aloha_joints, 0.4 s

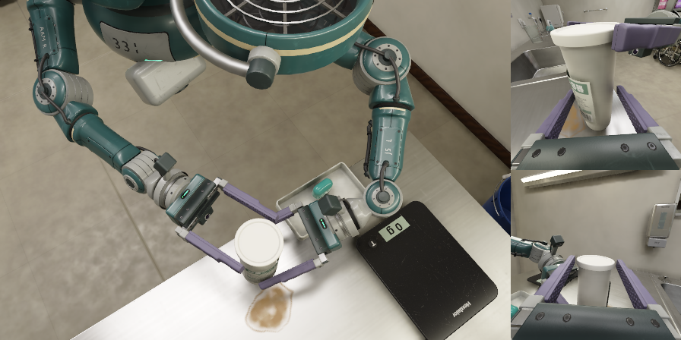R joints 63 -12 -77 57 -138 -9 16, 423 275 179, 37 92 15, 93 -38 0, 80. L joints 67 75 -85 72 -12 56 -99, 426 282 82, 52 -79 -34, -84 -55 1, 80. Torso joints 548. Camera 576 310 736, -43 -9 -90, -21 98 0
[1.178, 1.314, -1.491, 1.263, -0.212, 0.984, -1.724, 1.00, 1.096, -0.206, -1.344, 0.989, -2.403, -0.161, 0.272, 1.00, 0.548]

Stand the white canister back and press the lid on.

[1.202, 1.444, -1.454, 1.193, -0.225, 1.192, -1.704, 1.00, 0.902, 0.069, -1.185, 1.467, -2.424, 0.038, 0.139, 1.00, 0.548]
